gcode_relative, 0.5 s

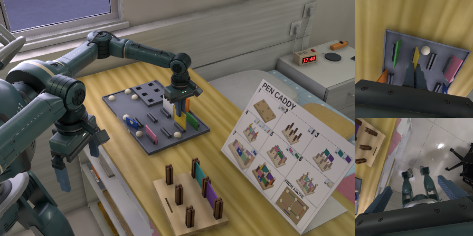R 351 -27 332, 0 0 -100, 0 -100 0, 110. L 366 567 89, 0 0 -100, -59 -81 -1, 3. Base. Camera 799 -563 980, -29 74 -60, 93 37 1

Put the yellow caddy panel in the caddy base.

T2 G91 G1 X23.8 Y-55.6 Z32.7 A0.2 B0.2 C17.1 S0.0
